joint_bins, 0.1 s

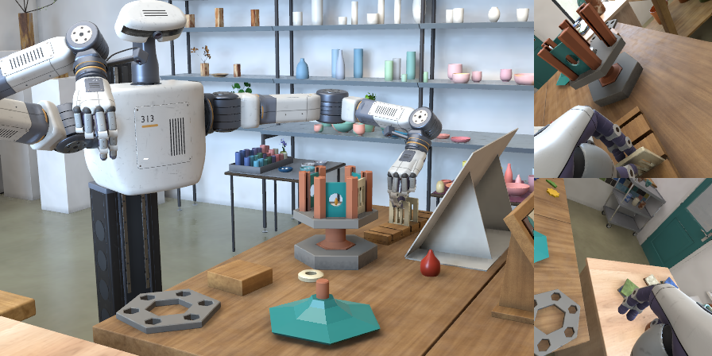R joints 127 69 -91 123 -96 100 -109, 452 -312 320, 0 0 -100, 93 -36 0, 67, tips 15 6 124, 24 88 125, 7 88 126, -10 41 66, -21 39 59. L joints 87 79 -92 74 128 -82 -87, 480 495 85, 0 0 -100, -21 98 0, 7, tips 15 -35 125, 24 -55 126, 6 -58 126, -10 -40 66, -22 -39 59. Torso joints 612. Base. Camera 1728 -913 547, -77 60 -21, 62 79 -2

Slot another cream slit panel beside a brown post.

128 128 128 128 128 128 128 180 128 128 128 128 128 128 128 128 128 128 128 128 128 128 128 128 128 128 128 128 128 128 0 128 128 128 128 128 128 128 129 128 128 128 128 128 128 128 128 128 128 128
